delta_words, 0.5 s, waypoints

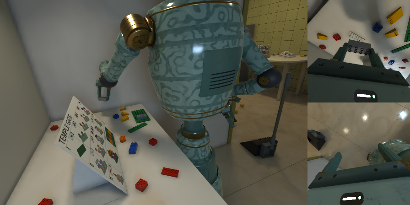R 465 508 874, 42 89 -18, -44 3 -90, 110. L -372 329 1001, -14 93 -35, 93 0 -37, 62. Base. Camera 1240, -3 37 93, 100 8 0

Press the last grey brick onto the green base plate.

R near 1 L right 177 down 48 away 21 ccw 34 tipright 1 close 10 B500500500
